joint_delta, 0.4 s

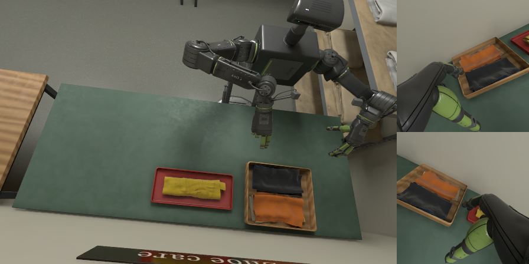R joints 127 45 -101 114 90 -69 78, 464 -100 265, -1 27 -96, 100 -1 -1, 96, tips 15 -12 123, 24 104 125, 7 106 126, -10 40 66, -21 39 60. L joints 81 53 -42 115 77 -96 59, 462 200 264, 1 -29 -96, -100 1 -1, 96, tips 15 12 123, 24 -105 124, 7 -106 125, -10 -40 66, -21 -39 60. Torso joints 380. Base. Camera 762 -414 1005, -34 4 -94, -10 99 8

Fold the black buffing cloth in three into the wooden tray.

R517524511533516477504500t500501500i500502500m500500500r500500500l500500500 L509515511531522478517500t500500500i500500500m500500500r500500500l500500500 B500500500
